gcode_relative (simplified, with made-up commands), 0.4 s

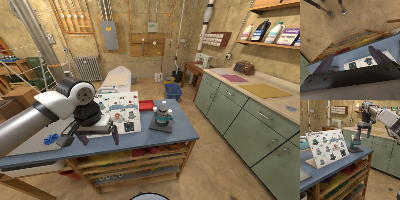R 483 186 275, 0 0 -100, 0 100 0, 110. Base. Camera 258 0 628, 82 -1 -57, -1 -100 0

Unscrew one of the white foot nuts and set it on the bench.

M100 (base) 27.6 -77.0 4.2
